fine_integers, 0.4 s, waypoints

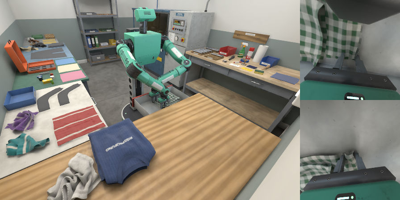R 496 -49 705, -4 5 -100, 0 -100 -5, 34. L 368 -61 705, 1 4 -100, -1 -100 -4, 35. Base. Camera 1293 -809 1555, -66 49 -58, 58 81 3
49586,-4934,70472,-30909,38,644,3364,36823,-6148,70457,-31016,82,-140,3523,0,0,0

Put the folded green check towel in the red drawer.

49595,-4339,70285,-30897,43,659,2337,36831,-5447,70193,-31008,70,-176,2498,-2,5,-1
